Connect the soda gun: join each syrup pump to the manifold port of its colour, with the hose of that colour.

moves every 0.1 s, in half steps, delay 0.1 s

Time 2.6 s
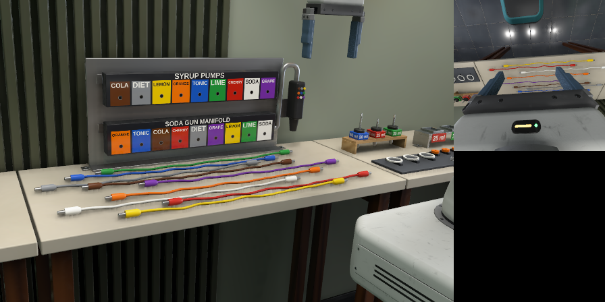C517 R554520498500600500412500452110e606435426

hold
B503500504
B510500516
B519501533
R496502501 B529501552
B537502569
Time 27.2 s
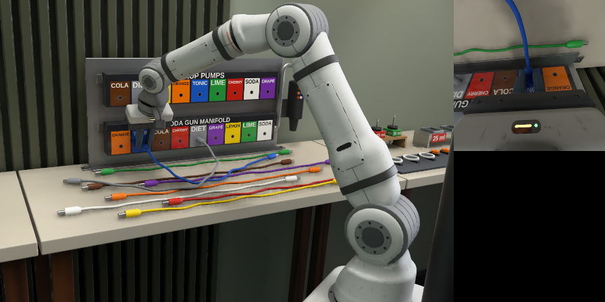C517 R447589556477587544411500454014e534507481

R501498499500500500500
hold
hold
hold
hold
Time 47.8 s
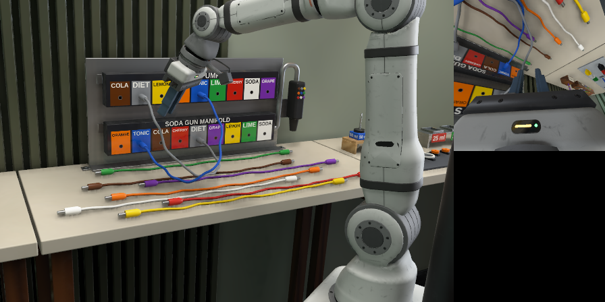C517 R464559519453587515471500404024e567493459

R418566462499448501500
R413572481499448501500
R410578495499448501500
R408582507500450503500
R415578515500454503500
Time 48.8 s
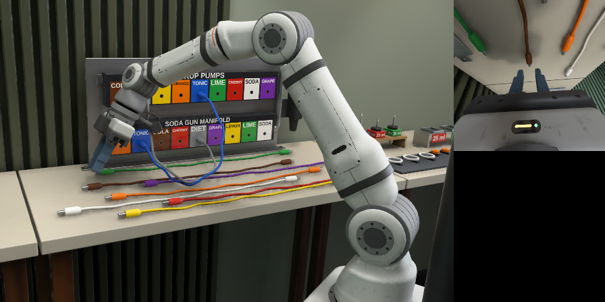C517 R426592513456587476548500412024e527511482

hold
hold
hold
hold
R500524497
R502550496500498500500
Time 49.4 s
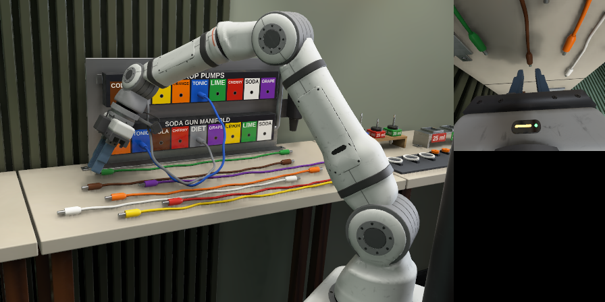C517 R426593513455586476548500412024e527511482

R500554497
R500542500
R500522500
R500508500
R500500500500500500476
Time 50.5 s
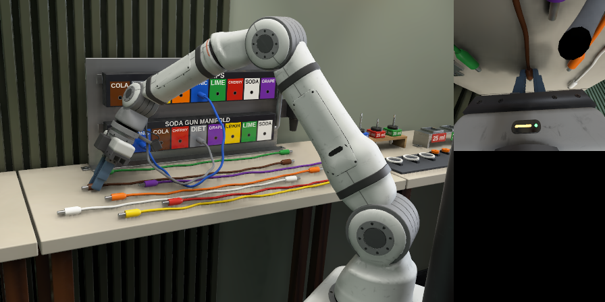C517 R426603513456586476549500413014e524514484

R506470503500506500500
R512442510500516500500
R528438521500530500500
R540456531499544499500
R546464534501550499500
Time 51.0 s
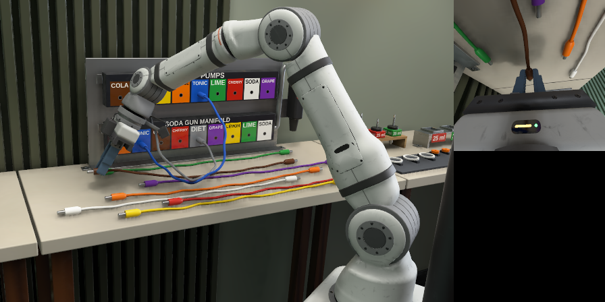C517 R431592517452586485529500404014e533507480

R547464532501552499500
R546466534501552499500
R547472538500552500500
R547478538500552500500
R547482538501552499500
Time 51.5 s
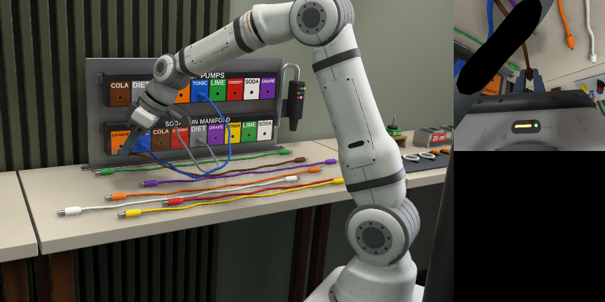C517 R444584527451586510481500402014e545500473

R547488538500552497500
R548494540499552499500
R548502542500552500500
R550508544500552500500
R548512545500554500500
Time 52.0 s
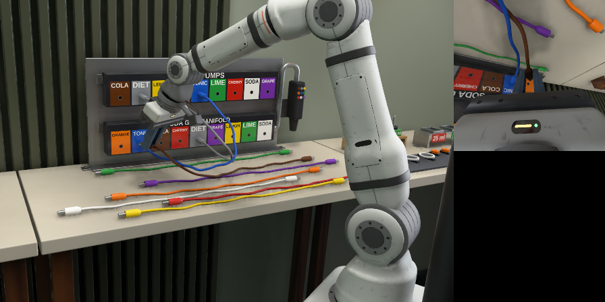C517 R455583537460587529441500419014e550498471

R547516547500552500500
R540518551500548500500
R528518556499542499500
R506516555499528499500
R489512546
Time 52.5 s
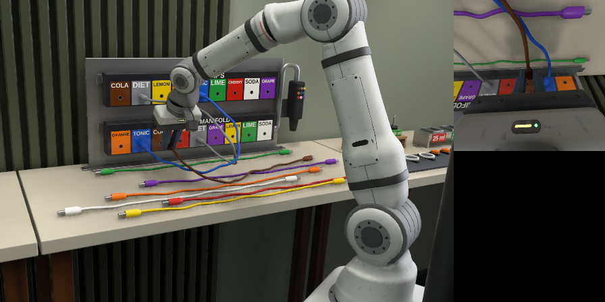C517 R465588551476587543413500451014e548499474

R489506527
hold
R500498500500500500500
hold
hold
R495500510
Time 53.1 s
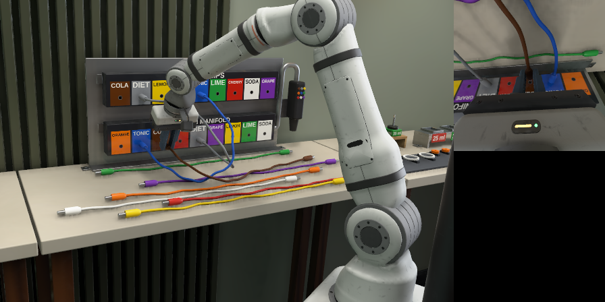C517 R463589555477587544412500453014e544501477

R492500521500502500500
R491502522
R491500517
R490500518
R488500522
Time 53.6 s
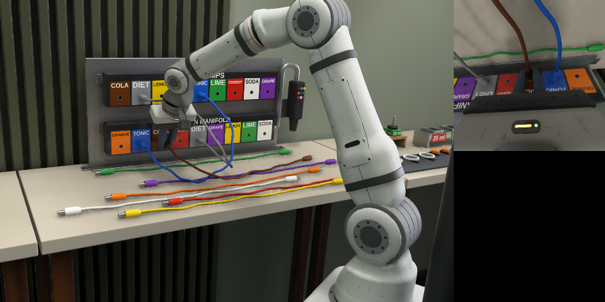C517 R462589559477587544411500454014e542503480

R487498527
R484498529
R481500535
R479500539
R479500542
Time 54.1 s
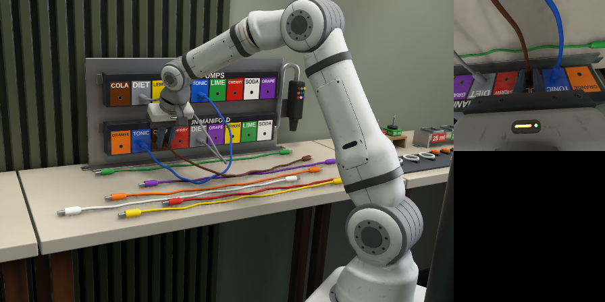C517 R460589561479588542411500454014e540505483

hold
hold
R484498532
R488498522
R494498511
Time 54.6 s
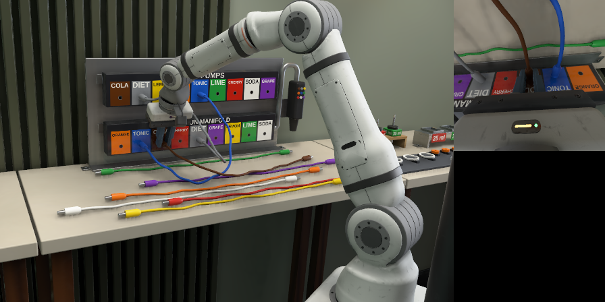C517 R460589562479589541411500454014e539506484

R498498504
R501498499
hold
hold
R500498497500500500510
hold
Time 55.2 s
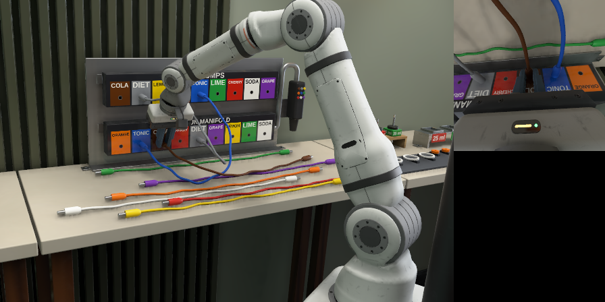C517 R460589562477587544411500454014e541504482

hold
R501498499
R503496497
R508474485
R512448469499498499500
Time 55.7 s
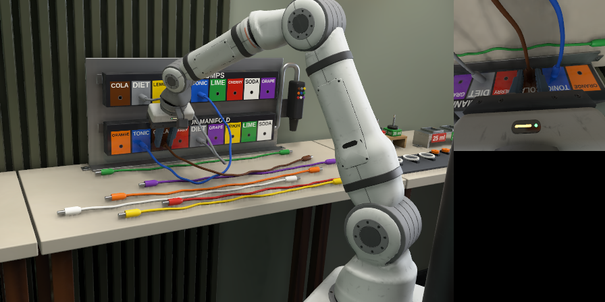C517 R460589562477587544411500454024e541504481

R517432448499486499500
R519428427499472499500
R521426411500462500500
R518430403500454500500
R516436400499450499500
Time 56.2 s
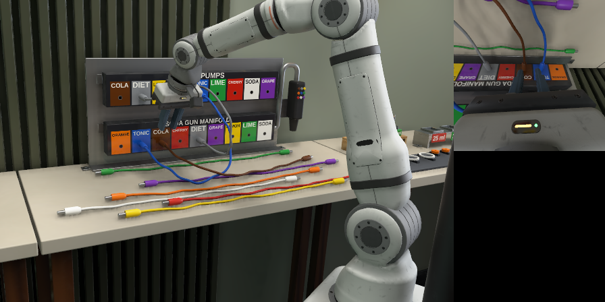C517 R465570544468587538424500435024e559495466

R513442400497448500500
R505458407499448501500
R495478416500448500500
R484502427499448499500
R475518436497448500500
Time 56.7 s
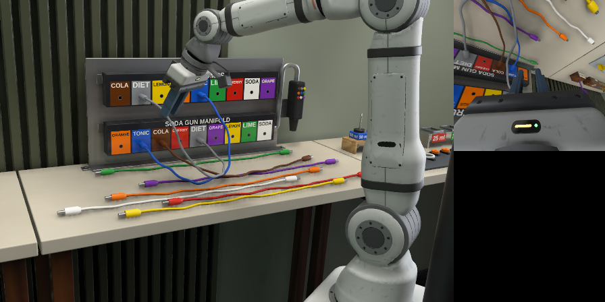C517 R467559519454587519462501407024e570493457

R466536444499450501500
R458552449500450500500
R449568458500448500500
R444580464499448501500
R441588470499450501500
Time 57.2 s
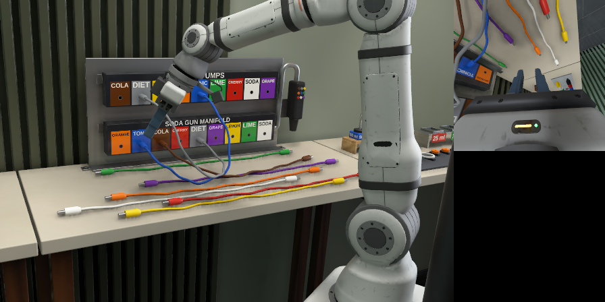C517 R457570506450587498505500400024e563494461

R441590473500452500500
R450578479500460500500
R464558485499472501500
R480528491500484503500
hold
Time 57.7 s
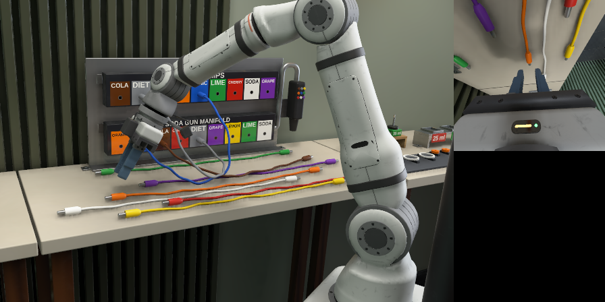C517 R443591499455587479542500409024e543500471

hold
R501498501
hold
hold
R501524501500502500500
R503550500
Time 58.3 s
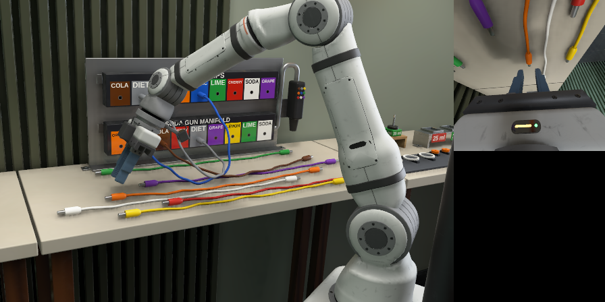C517 R443592499455586478545500411024e542501472

R503554500500502500500
R501542501
R500522500
hold
hold
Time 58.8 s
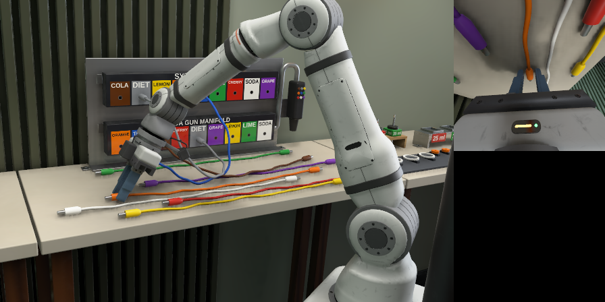C517 R443603499454586478543500410024e538503474

R500500500500500500476
hold
hold
hold
hold
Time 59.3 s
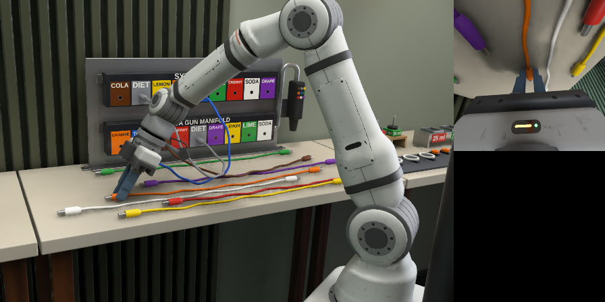C517 R443603499454586478543500410014e538503474

hold
R503470497500504500500
R506438492500510500500
R515414481500526500500
R522406474500540500500
R529404473500546500500
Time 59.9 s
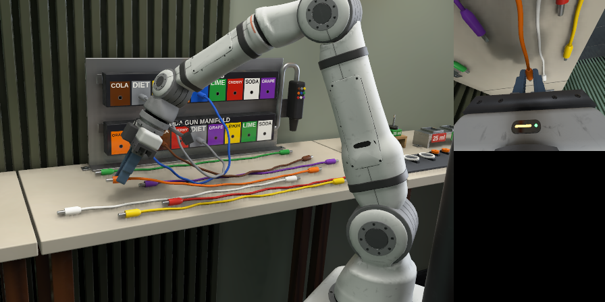C517 R445590496452586485530500405014e546499469

R530408480498548504500
R531412495498550510500
R534418512501548516500
R529434533502548517500
R520454547502548514500
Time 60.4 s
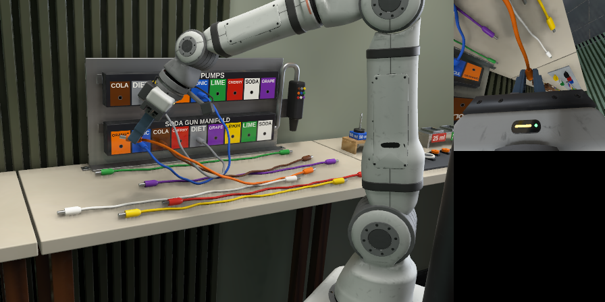C517 R454564496442580511482500402014e571493455

R505484558501550507500
R494512563500550500500
R481538570499550496500
R474552571496550493500
R470562573493550490500
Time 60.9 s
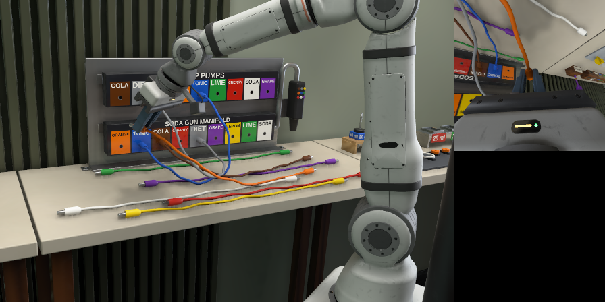C517 R453567512450580534444500417014e566493457

R468566574492550491500
R468564574490550493500
R470560573490546493500
R470550567493534496500
R471536560497520497500
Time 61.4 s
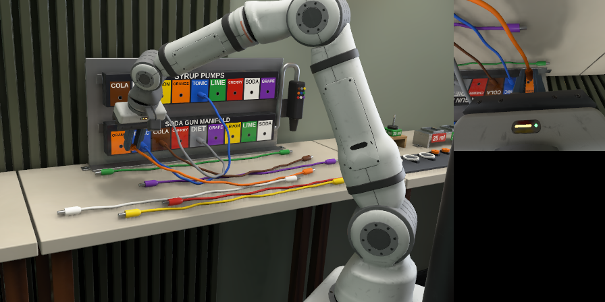C517 R444584532475587543414500449014e541501469

R474522552
R479514542
R488506522
hold
R500500500
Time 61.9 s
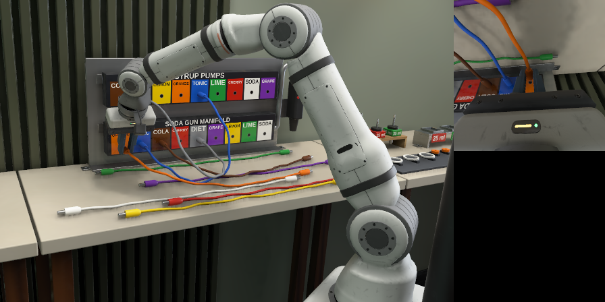C517 R438589542478587544411500454014e530508476

hold
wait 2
R498500507500502500500
R495500515
R492500518
R492498518
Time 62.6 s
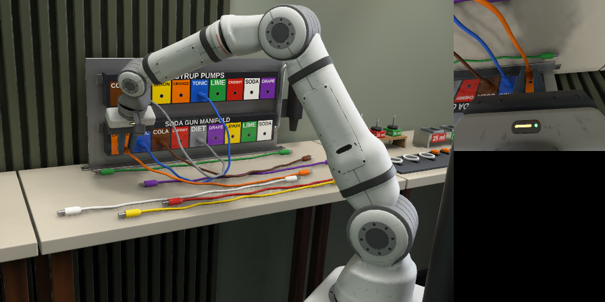C517 R438589544478587544411500455014e529508477

R491500520
R490500521
R488498522
R486500529
R484500532503500503500
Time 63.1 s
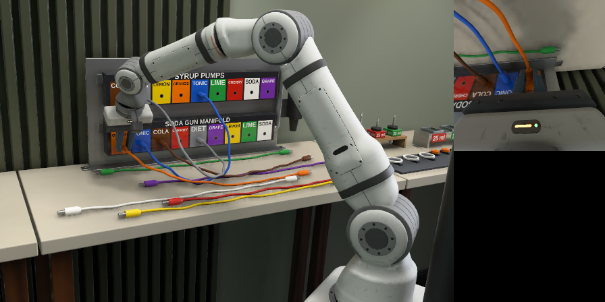C517 R436589548479588543411501455014e526511480

R481500538
R481500538
hold
hold
R488498525
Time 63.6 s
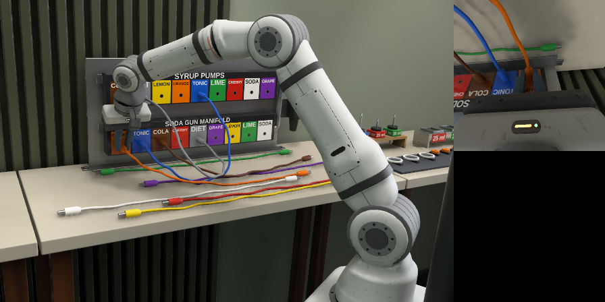C517 R435589549480589541411501455014e524513482

R494498514
R500498503
R503498494
R506498489
hold
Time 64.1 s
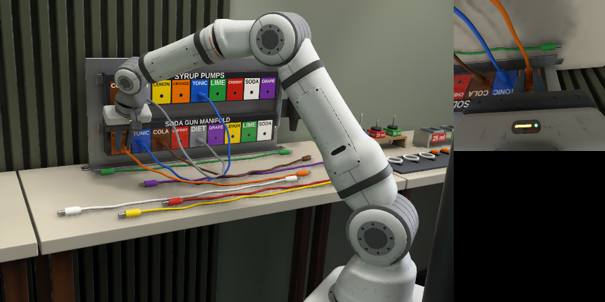C517 R435589550478587544411500455014e526511481

hold
R501498499500500500500
hold
hold
hold
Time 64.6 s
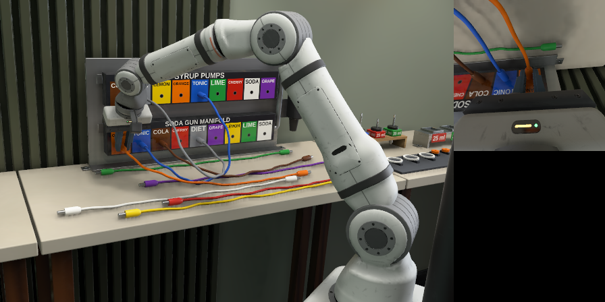C517 R435589549477587545411500455014e526511480

hold
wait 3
R500498500500500500510
hold
hold
R501500499
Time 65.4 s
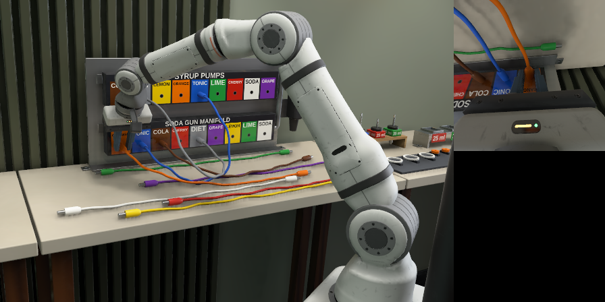C517 R435589549477587544411500454024e526511480

hold
R507482487
R515452469499502499500
R519420462499506499500
R518398467500512500500
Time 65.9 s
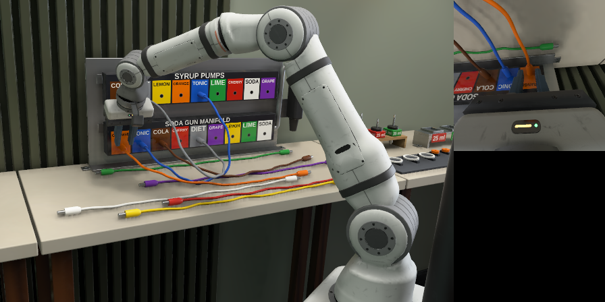C517 R437582545478587544410500455024e529509478

R515386472500520500500
R516378476500524500500
R533384488500528500500
R558394503500532500500
R584420522500534500500
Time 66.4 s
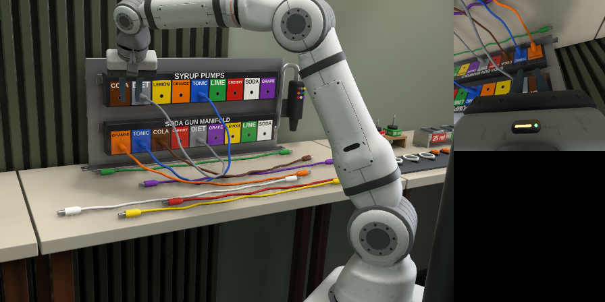C517 R444552539487587548403500475024e535504472

R605454538500532500500
R616480550500530500500
R619492553500528500500
R619498553500526497500
R619500553500526497500
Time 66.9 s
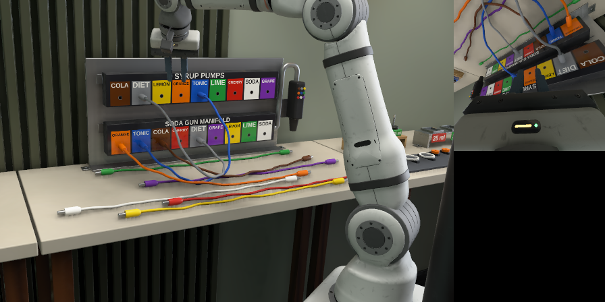C517 R477542553502587549400500506024e551498470

R617502554500526500500
R619500556500526500500
R619500556501526499500
R617504554501526499500
R617512551501526499500
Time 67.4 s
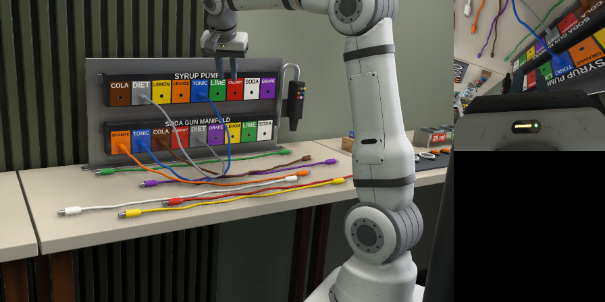C517 R506543566513587548404499527024e560496470

R616524550501528499500
R610540547499528499500
R603556543499528499500
R597572538501526499500
R591584535501526499500
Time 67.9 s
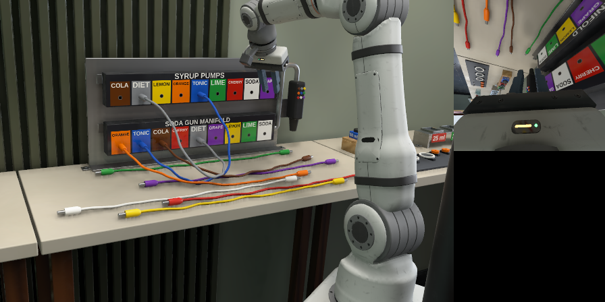C517 R536553579525587542414500551024e565495473

R588588532501526499500
R584590531500526500500
R578594528500524500500
R571598526500522500500
R552592517501516499500
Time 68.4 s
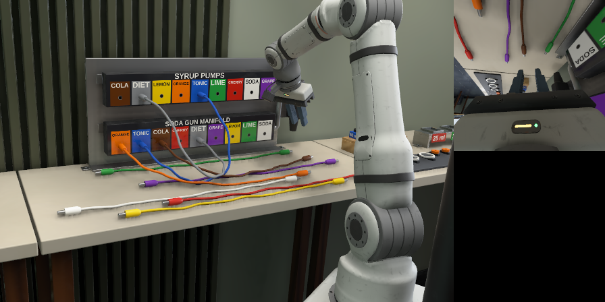C517 R558578588534587535428500570024e566498482

R527578508501508499500
R510550502
R504522502
hold
hold
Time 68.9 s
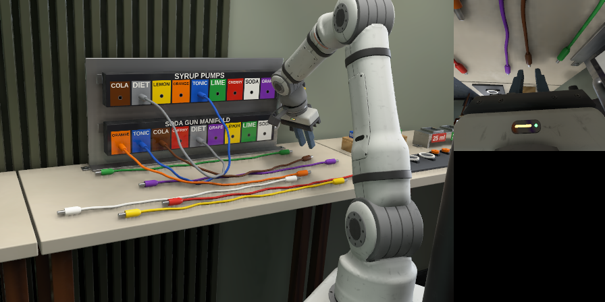C517 R564593590537587534432500574024e566501490

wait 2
R499524501
R499548501
R499552501
R500540500500498500500
R501522499
